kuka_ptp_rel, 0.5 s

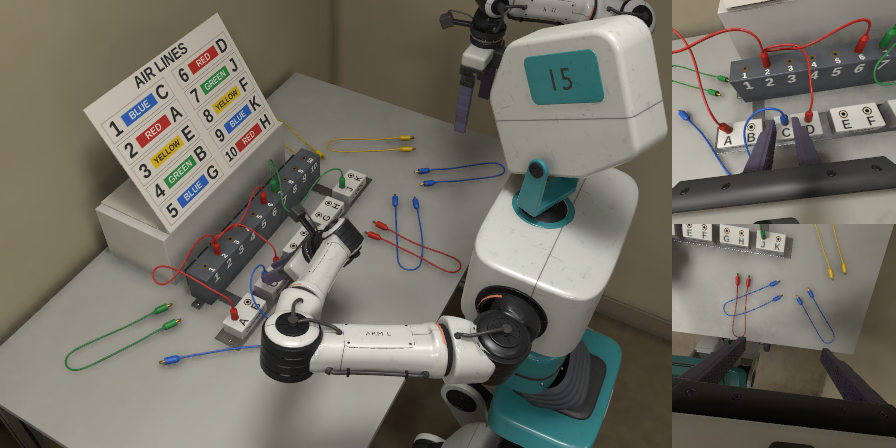R joints -4 123 38 114 -46 102 -139, 307 -316 304, 0 0 -100, 0 -100 0, 128. L joints 100 37 -108 119 -131 73 -88, 543 132 76, 64 0 -77, 1 -100 0, 27. Torso joints 306. Base. Camera -19 857 1173, 34 -60 -72, -87 -50 1

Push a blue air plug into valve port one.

R: PTP_REL {A1 -0.12, A2 0.13, A3 0.03, A4 -0.09, A5 0.03, A6 -0.06, A7 -0.03}
L: PTP_REL {A1 6.55, A2 12.11, A3 3.16, A4 15.87, A5 6.93, A6 11.87, A7 6.44}
L: GRIP(36.1)
